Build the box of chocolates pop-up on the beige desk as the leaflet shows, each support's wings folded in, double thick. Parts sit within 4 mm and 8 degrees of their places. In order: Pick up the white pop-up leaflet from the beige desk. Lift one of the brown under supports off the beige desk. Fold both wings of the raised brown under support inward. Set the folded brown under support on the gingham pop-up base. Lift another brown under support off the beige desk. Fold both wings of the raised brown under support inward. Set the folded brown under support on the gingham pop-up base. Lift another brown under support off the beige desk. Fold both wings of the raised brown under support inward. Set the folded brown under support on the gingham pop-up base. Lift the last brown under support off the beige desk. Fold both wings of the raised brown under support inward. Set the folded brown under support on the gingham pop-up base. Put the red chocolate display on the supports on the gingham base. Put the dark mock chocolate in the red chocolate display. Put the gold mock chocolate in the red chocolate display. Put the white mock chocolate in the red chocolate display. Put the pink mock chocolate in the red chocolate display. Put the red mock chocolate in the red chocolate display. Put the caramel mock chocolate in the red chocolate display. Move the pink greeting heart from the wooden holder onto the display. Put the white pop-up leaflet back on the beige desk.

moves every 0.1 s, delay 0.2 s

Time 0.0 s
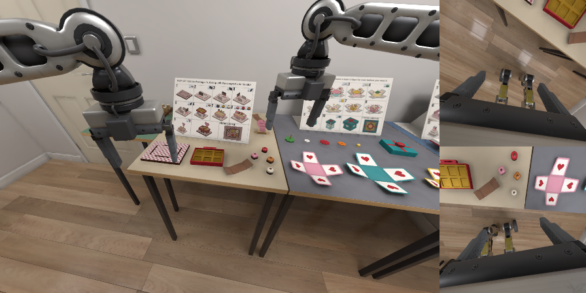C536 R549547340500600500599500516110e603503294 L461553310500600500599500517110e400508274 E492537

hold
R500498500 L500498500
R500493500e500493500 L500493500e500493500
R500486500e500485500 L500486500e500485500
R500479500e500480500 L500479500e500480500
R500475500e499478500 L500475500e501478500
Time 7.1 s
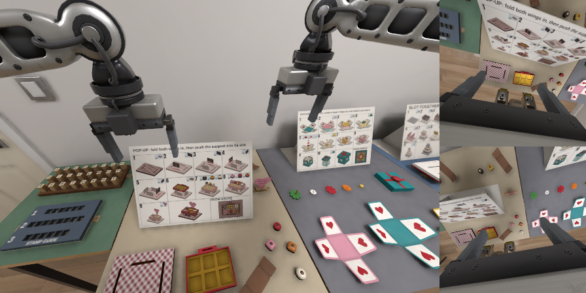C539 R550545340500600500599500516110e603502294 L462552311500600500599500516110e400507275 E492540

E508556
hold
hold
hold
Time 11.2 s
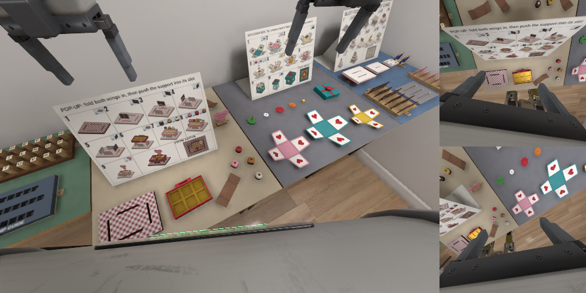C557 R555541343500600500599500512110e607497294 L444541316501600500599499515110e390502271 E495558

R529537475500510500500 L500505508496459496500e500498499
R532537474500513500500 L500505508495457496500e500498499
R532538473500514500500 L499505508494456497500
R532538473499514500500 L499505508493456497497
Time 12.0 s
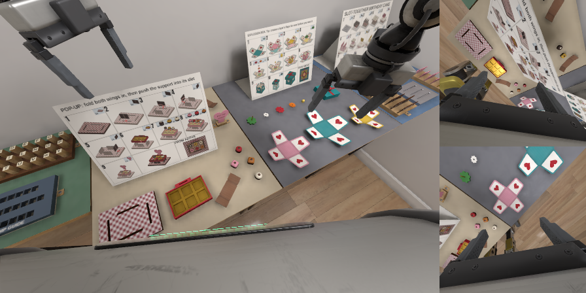C557 R581572322500600500597500477110e630519266 L443546322515599494519503598103e389503271 E495558

R532534477500513500500 L499505509489457499500
R531529481500512500500 L499506508488457499500
R524522487500508499500 L499506508487457500500
R516514492500505499500 L499505508486458500497
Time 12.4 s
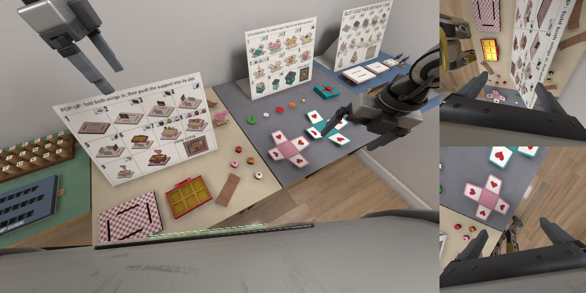C557 R593586313499600500592501460110e633526252 L443548326522597491464517592100e390502272 E495558

R508506497 L499505508486458500500e503497503
Re500504498 L499506508485458501500e504496503
L499505508484459501500e505497505
L499505509483459502496
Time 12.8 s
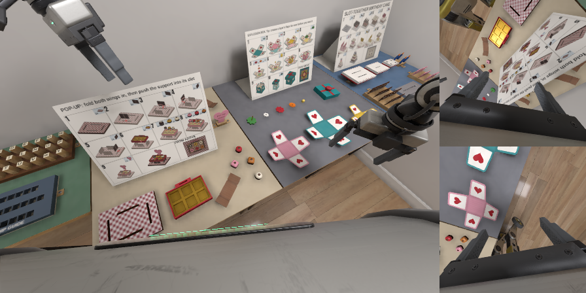C557 R601593309500600500588500452110e633530245 L442551330531594488415533540097e391502273 E495558

L499505509483459502500
L499505508482460502500
L499505508481460503500
L499505508480461503497
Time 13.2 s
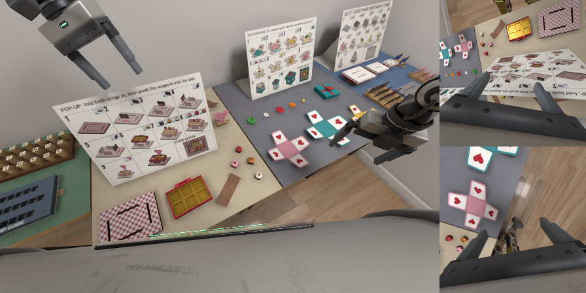C557 R601593309500600500588500452110e633530245 L442553333537592485408534483093e393501275 E495558

L499505508479461503500e507497507
L499505508478461503500
L499505509478462504500
L499506508477462505497
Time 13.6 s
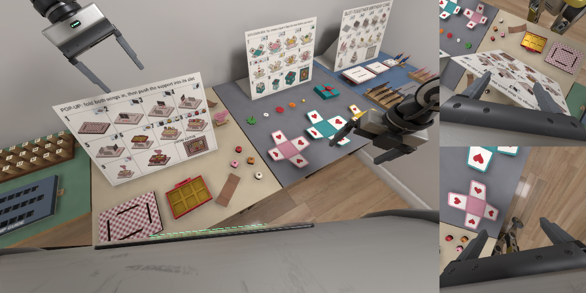C557 R601593309500600500588500453110e633530245 L441555336544588482435517426090e395501278 E495558

L499505508476463505500
L498505508476464505500e506508508
L499505508476465505500
L499504507477468505500
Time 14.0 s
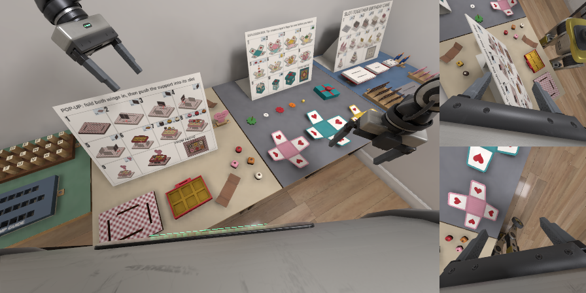C557 R601593309500600500588500452110e633530245 L440557340551583478492479402087e399503283 E495558

L500503505483476504500
L500502504489485502497
L499501502494493501497
hold
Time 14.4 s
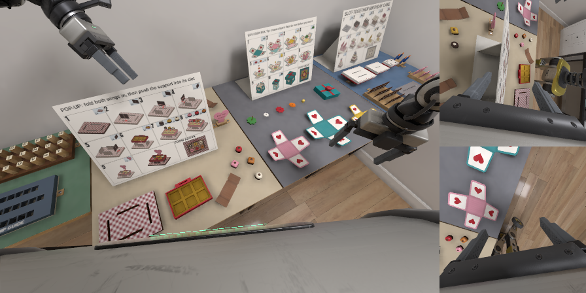C557 R601593309500600500588500453110e633530245 L440559343556580477530454416087e401504285 E495558

hold
hold
L500500500
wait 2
L501505499
L502510497
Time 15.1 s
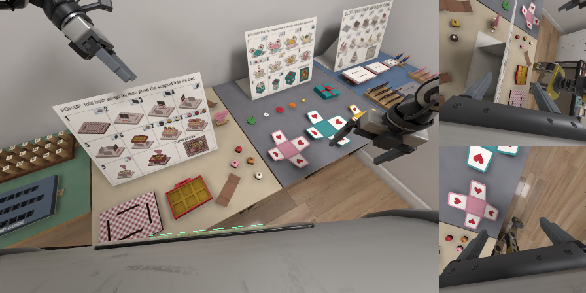C557 R601593309500600500588500452110e633530245 L440559343557579476536450421084e402504286 E495558

L502518497500499500500
L502523498
L501527499
L500526500e497517502
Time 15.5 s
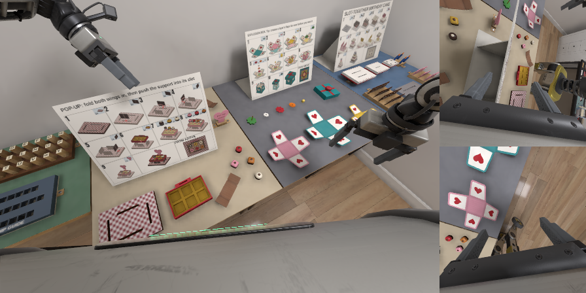C557 R601593309500600500588500452110e633530245 L441565343557579477536450421084e401506285 E495558

L500522500e497516501
L499516500e498512501
L500508500e499507501
hold
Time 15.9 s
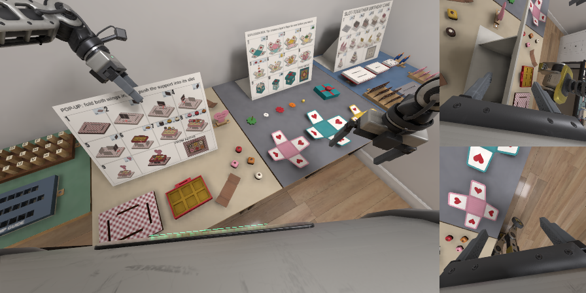C557 R601593309500600500588500452110e633530245 L441576342557579477536450421084e400513286 E495558

hold
hold
L500500500501500500460
L500500500501500500460
L500499500500500500460
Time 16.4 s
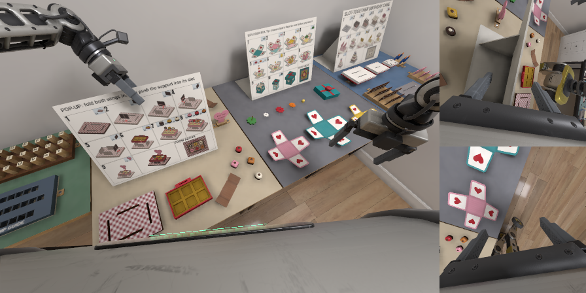C557 R601593309500600500588500452110e633530245 L441576342557579477536451421084e399514286 E495558

L500499501500500500460
L500500501500500500461
hold
hold
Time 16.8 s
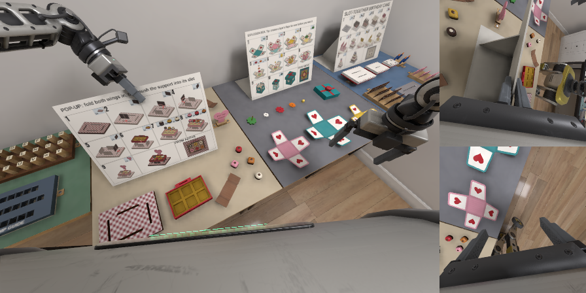C557 R601593309500600500588500453110e633530245 L441576342557579477536451421003e399514286 E495558

hold
L500499500
L500497500
L500491500
L500484499
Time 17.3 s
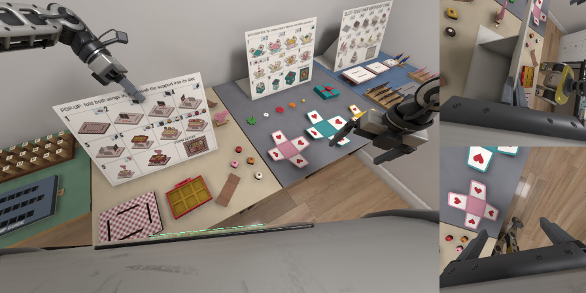C557 R601593309500600500588500453110e633530245 L441576342557579477536451421003e400514286 E495558

L501477497501500500500
L502471494503500501500
L502464491504500501500
L502461489505500502500
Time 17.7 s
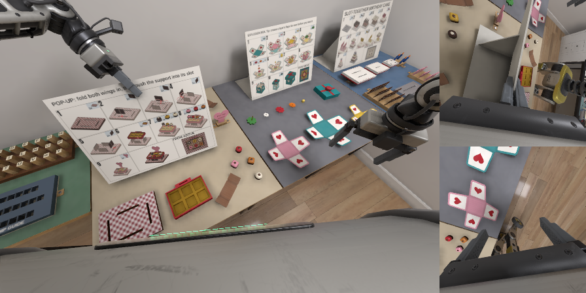C557 R601593309500600500588500452110e633530245 L441569342556580479537453420003e398511284 E495558

L503460487506500502500
L504460484508500503500
L504464479510501504500
L505470474514501505500
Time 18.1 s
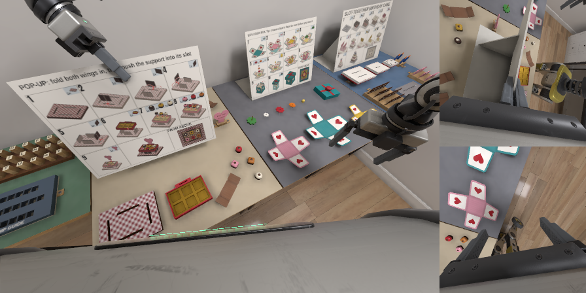C557 R601593309500600500588500452110e633530245 L442552337553584486539462416003e394502276 E495558

L507477469516500506500
L507484467517500506500e482493459
L507490471514501505500
L505494479510501504500
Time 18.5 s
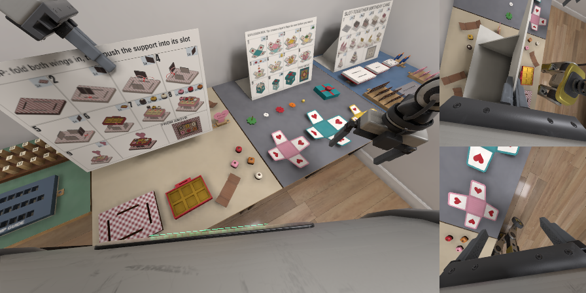C557 R601593309500600500588500452110e633530245 L446540323543590509542489410003e385495257 E495558

L503497488505500503500
L501499495502500501500
hold
hold
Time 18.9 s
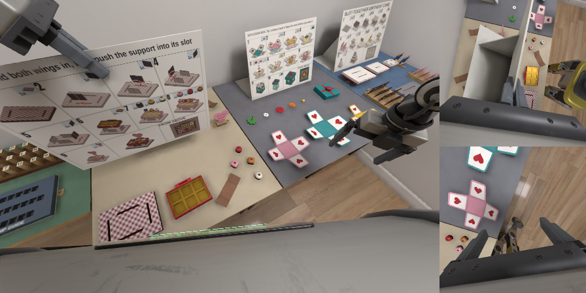C557 R601593309500600500588500452110e633530245 L447538317539590518542500409003e382495250 E495558

hold
B500500504
B500500517
B500500534
R499500500 B500500549
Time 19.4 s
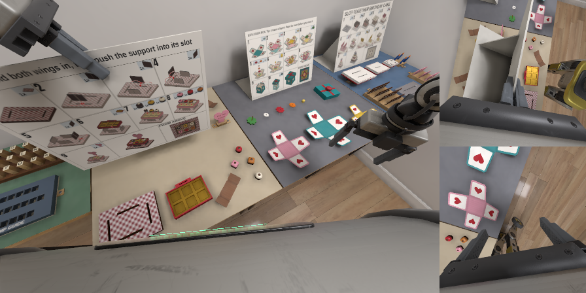C557 R601593309500600500588500452110e633530246 L447539317539590518542500409003e382495249 E495558

L498499499 B500500559
R499500500 L499499499501500501500 B500500565
B500500566
B500500561
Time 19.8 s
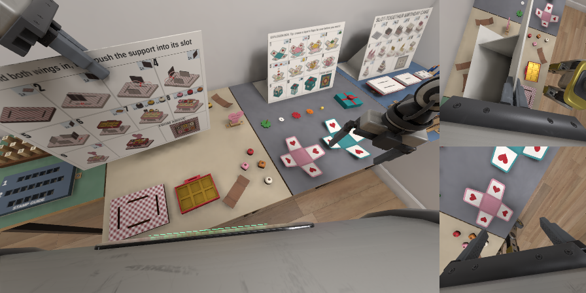C557 R601593309500600500588500452110e632530248 L447539317539590518542500409003e382495247 E495558

B500500551
B500500536
R501500500 B500500519
B498500505
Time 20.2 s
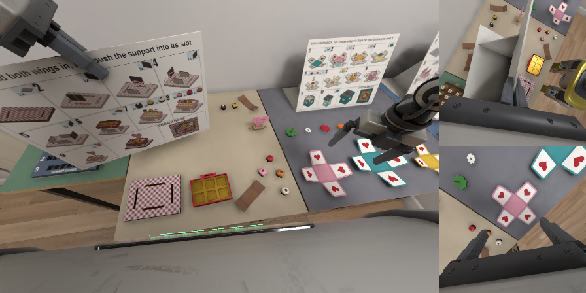C557 R601593309500600500588500452110e633529245 L447539317538591518542500409003e382495250 E495558

R501500499 L501499501 B491500499
L501499500 B481500498
B472500499
B463500500
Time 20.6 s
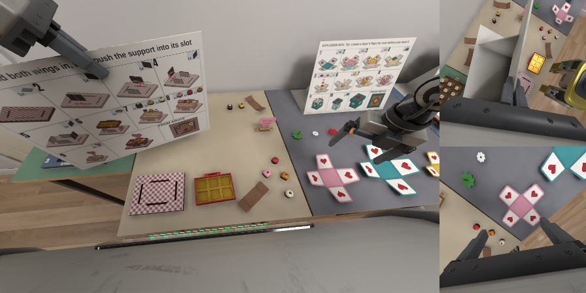C558 R601593309500600500588500452110e633529244 L447539317538591518542500409003e382495249 E495558

B456500500
B449500500
B443500500
B438500500
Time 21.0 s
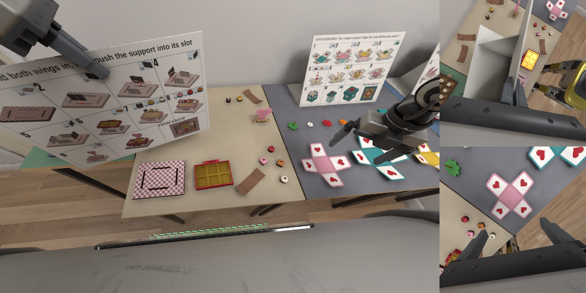C557 R601593309500600500588500452110e633530242 L447539317538591518542500409003e383495247 E495558

B434500499
B432500499
B431500500
B431500500
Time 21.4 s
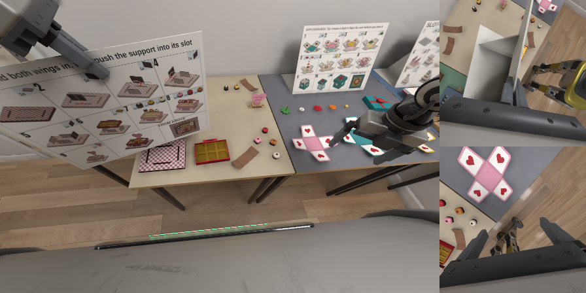C557 R601593309500600500588500452110e633530245 L447539317538591518542500409003e382495250 E495558

B432500500
B435500499
B439500499
B443500499
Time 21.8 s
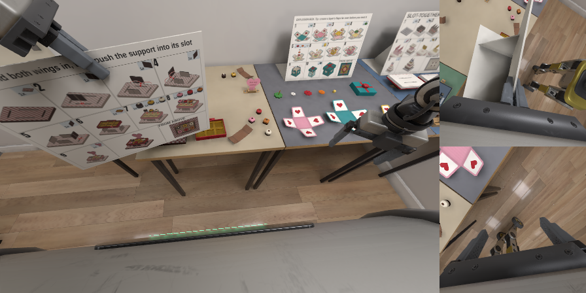C557 R601593309500600500588500452110e633530245 L447539317538591518542500409003e382495250 E495558

B449500500
B456500500
B464500500
B473500500
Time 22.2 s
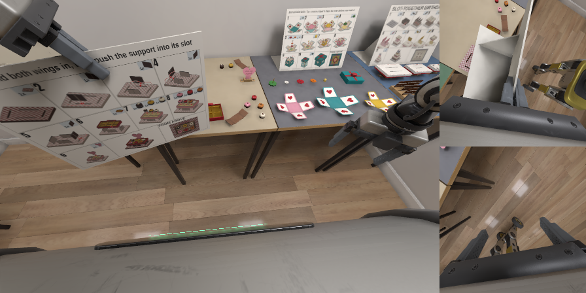C557 R601593309500600500588500452110e633530245 L447539317538591518542501409003e382495250 E495558

B482500500
B491500500
hold
hold
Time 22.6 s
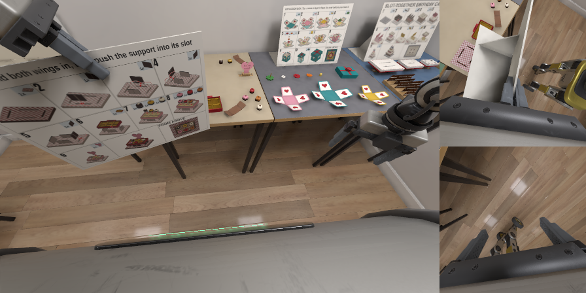C557 R601593309500600500588500453110e633530245 L447538317538591518542501409003e382495250 E495558

hold
hold
L499500499
L496505499500502500500
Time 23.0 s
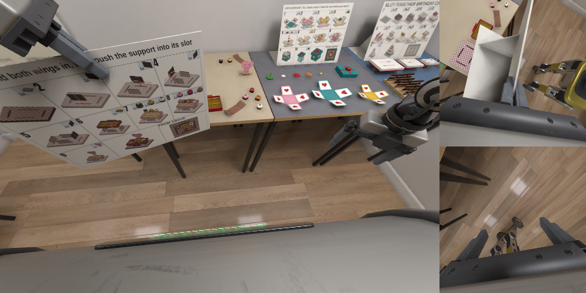C557 R601593309500600500588500452110e633530245 L447539317538591518542500409003e382495250 E495558

L491512498499505500500
L483521497498508500500
L476530495498511501500
L470539494497515501500
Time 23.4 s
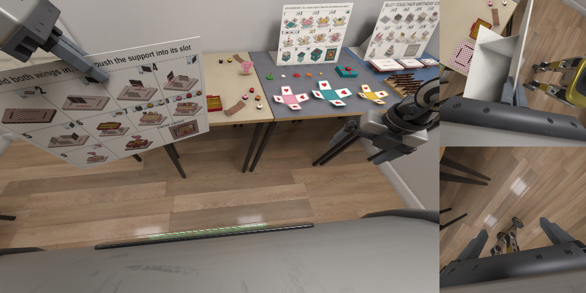C557 R601593309500600500588500452110e633530245 L444542316539591515537499407003e381499249 E495558

L465545493497517501500
L463547493497518501500
L463547492497518501500e495525500
L463547492496518502500
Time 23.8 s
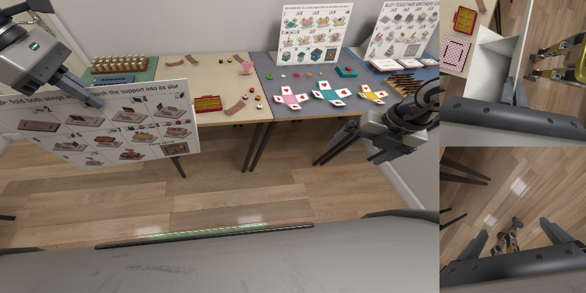C557 R601593309500600500588500453110e633530245 L433558314541591503518496402003e378506248 E495558

L463547492496518501500
L463546493497518501500
L463547493497518501500e502515512
L462547493497518502500
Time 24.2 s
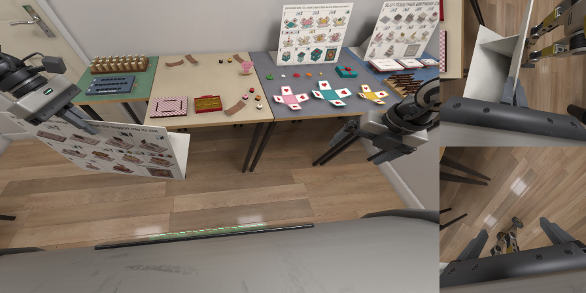C557 R601593309500600500588500452110e633530245 L417579310539591487490490401003e377515249 E495558

L462547493497518501500
L462546493497518501500
L463546492497518502500
L467545488497518502500
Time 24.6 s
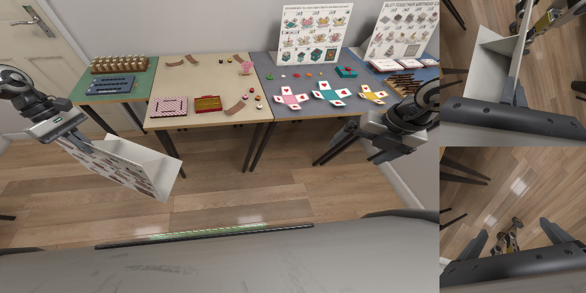C557 R601593309500600500588500452110e633530245 L399602306532590471461484409003e379523258 E495558

L473544482497517502500e507522513
L480543474497515503500e503521502
L486542466497514504500e500517496
L491540460498513505500e497515491
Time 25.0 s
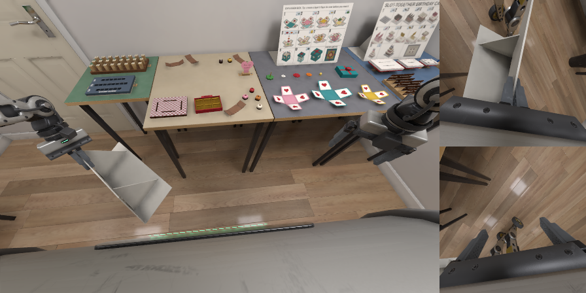C557 R601593309500600500588500452110e633530245 L386622299520589459439479424003e382532263 E495558

L494539457498513505500e496516487
L496539455497512504500
L497539455497512504500e500519491
L496539455497512504500e502520493
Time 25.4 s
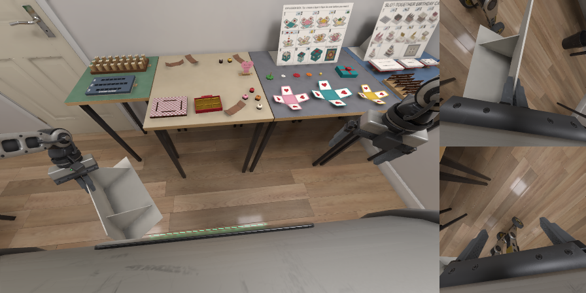C557 R601593309500600500588500453110e633530245 L382640282505588453427471438003e381539259 E495558

L496539455497512504500e504521495
L496539456497512504500e505524493
L496539456497513505500
L495538456497513505500
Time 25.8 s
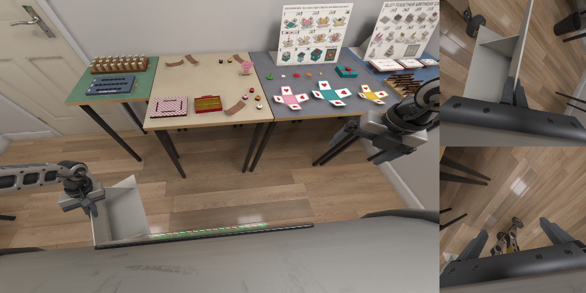C557 R601593309500600500588500452110e633530245 L381658262490586450419464454003e382548256 E495558

L496538456497512504500e513532493
L496539456497512504500
L496538457497512505500
L497534463498511504500e520534488
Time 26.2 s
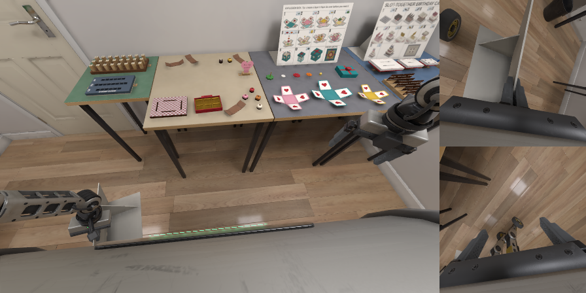C557 R601593309500600500588500453110e633530245 L380676243475583450414457472003e388562253 E495558

L498528468498509503500e519530485
L498519476498506503500
L499512486499504502500
L499506494
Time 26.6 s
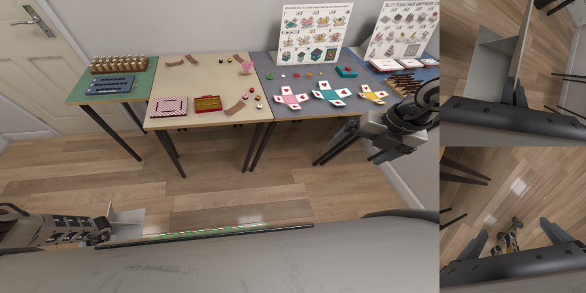C557 R601593309500600500588500452110e633530245 L379689228464580452413452486003e395573249 E495558

hold
L500499500
hold
L499499500499501501500
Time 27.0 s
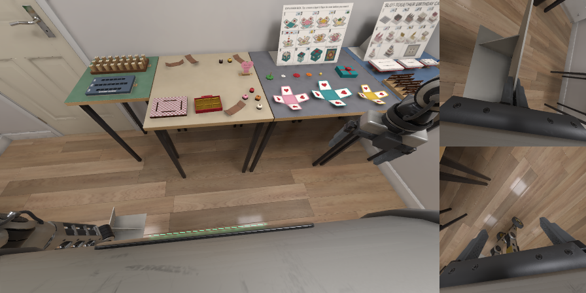C557 R601593309500600500588500452110e633530245 L379692224461579453414451489003e399577248 E495558

R500502500 L499501500
R500506500e500506500 L500505500e499505501
R500510500e500512500 L501509500e497509501
R500513500e500516499 L500513501e498512501
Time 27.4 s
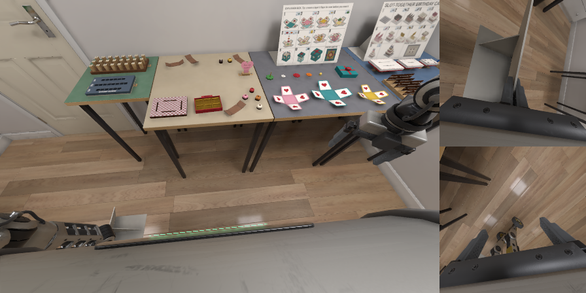C557 R601593309500600500588500452110e633529245 L378693224460579453414451490003e399577248 E495558

R500517500e500518500 L499516500e499516500
R501521500e500521500 L500520500e500520500
R500524500e500522500 L500523500e502523500
R500527500e500521501 L500527500e505526499
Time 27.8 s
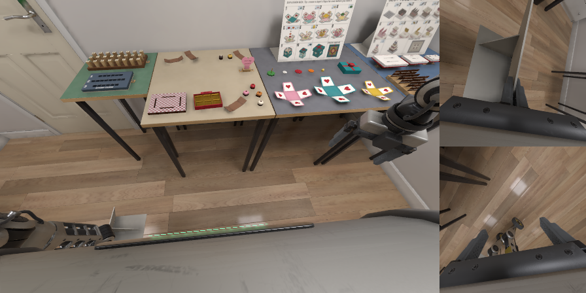C557 R601593309500600500588500452110e633528245 L378692224460579453414451490003e399576248 E495558

R500526500e500521501 L500525500e503525499
R500523500e500522500 L500523501e501523500
R500523500e500523500 L500522501e501522501
R500523500e500522500 L500522501e501522500
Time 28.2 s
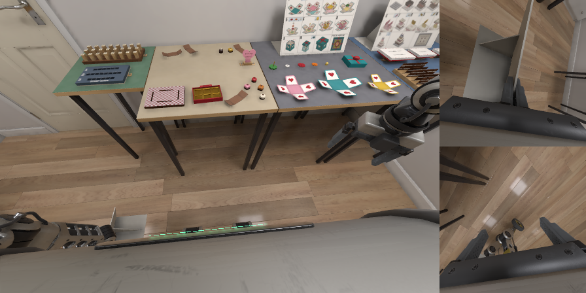C557 R601594309500600500588500452110e633528245 L378694224460579452414451490003e400577247 E495558

R501520500e500522499 L500520500e498519501
R500522500e500522500 L500521500e499521500
R500522500e500522500 L500521500e499521501
R500522500e500523500 L500521500e499521501
